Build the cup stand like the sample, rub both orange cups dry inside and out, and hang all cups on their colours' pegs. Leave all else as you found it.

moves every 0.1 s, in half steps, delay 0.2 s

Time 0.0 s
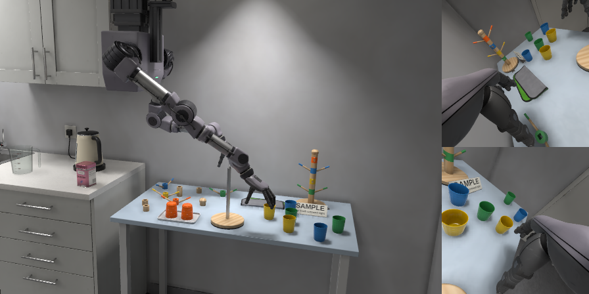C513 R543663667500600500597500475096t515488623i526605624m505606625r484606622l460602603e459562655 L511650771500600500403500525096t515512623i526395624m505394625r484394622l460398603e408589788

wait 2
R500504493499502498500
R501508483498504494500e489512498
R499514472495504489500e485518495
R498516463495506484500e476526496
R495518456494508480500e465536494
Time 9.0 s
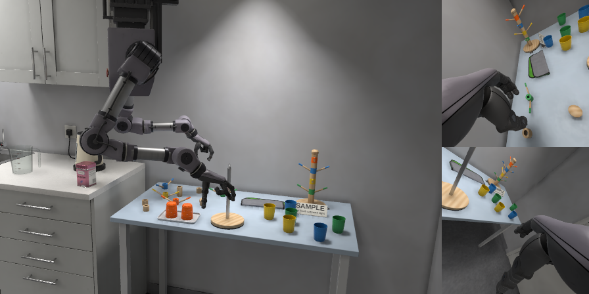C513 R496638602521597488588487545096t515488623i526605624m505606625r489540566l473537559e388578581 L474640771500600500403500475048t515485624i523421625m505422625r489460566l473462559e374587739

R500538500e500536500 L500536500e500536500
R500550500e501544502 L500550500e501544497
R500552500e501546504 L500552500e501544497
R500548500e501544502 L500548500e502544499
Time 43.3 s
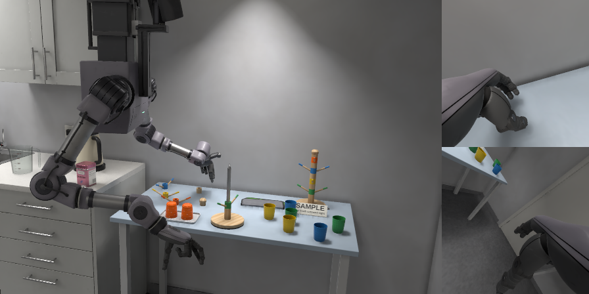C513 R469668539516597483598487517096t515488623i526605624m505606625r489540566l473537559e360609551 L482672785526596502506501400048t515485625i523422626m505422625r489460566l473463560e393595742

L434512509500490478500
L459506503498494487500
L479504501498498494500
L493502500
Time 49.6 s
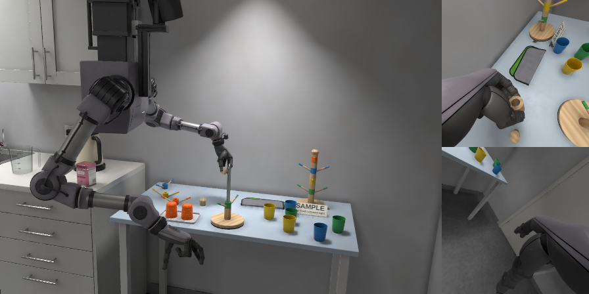C513 R469668539516597482598487517096t515488623i526605624m505606625r489540566l473537559e360609552 L504646741483584449428454448024t515473624i522435625m505434625r488457556l472460551e412582754

L517450420483560489500
L515452424484560487500
L514450422485560484500
L512452427487558480500
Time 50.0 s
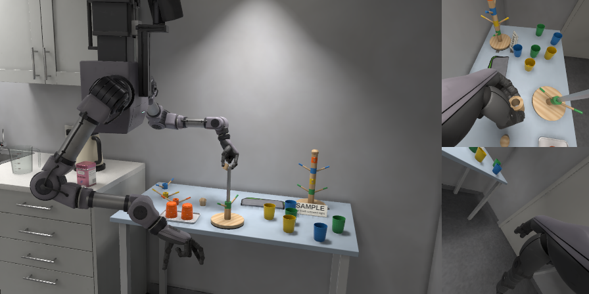C513 R469668539516597482598487517096t515488623i526605624m505606625r489540566l473537559e360609552 L507635724467580450410457490024t515473624i522435625m505434625r488457556l472460551e418586751

L512450430487558477500
L511452433487558477500
L511452433486558475500
L512452435488556474500
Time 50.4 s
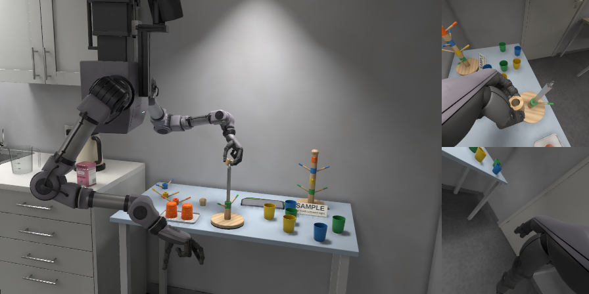C513 R469668539516597482598487517096t515488623i526605624m505606625r489540566l473537559e360609552 L509625710460582459409472531024t515473624i522435625m505434625r488457556l472460551e426591746

L513454439490552473500
L513460446490548473500
L508466454492542477500
L505474468495530484500
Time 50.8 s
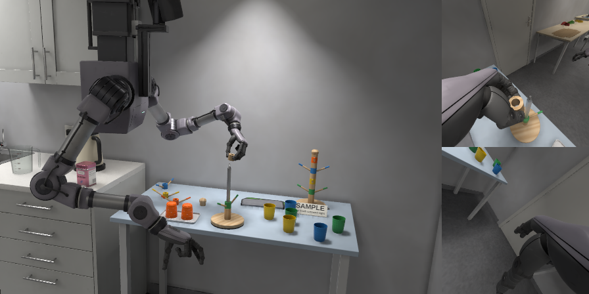C513 R469668539516597482598487517096t515488623i526605624m505606625r489540566l473537559e360609552 L512616697462587467425492565024t515473624i522435625m505434625r488457556l472460551e435596739

L503482479496518491500
L503492491497508495500
hold
hold
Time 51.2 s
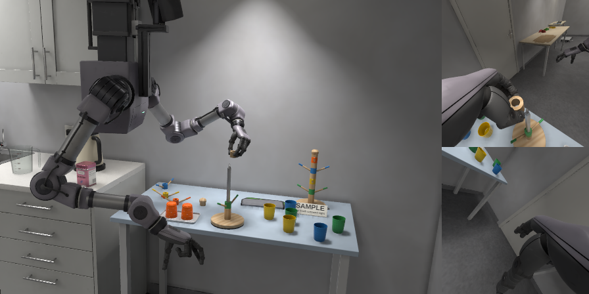C513 R469668539516597482598487517096t515488623i526605624m505606625r489540566l473537559e360609551 L513612693465589471436500576024t515473624i522435625m505434625r488457556l472460551e440598735

L500500500
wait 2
L490508492502500499500
L482518483
L478526481501500497500
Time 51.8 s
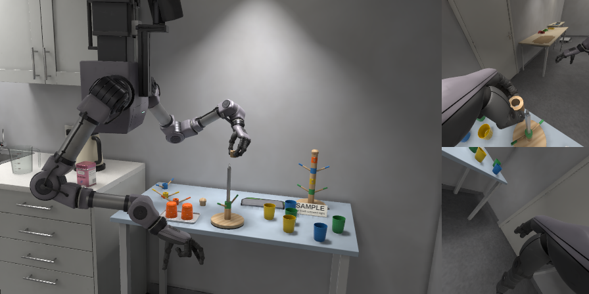C513 R470668539516597482598487517096t515488623i526605624m505606625r489540566l473537559e360609551 L512612692466589471436500576024t515473624i522435625m505434625r488457556l472460551e439598735

L479528483
L486530490
L494532494
L499532498
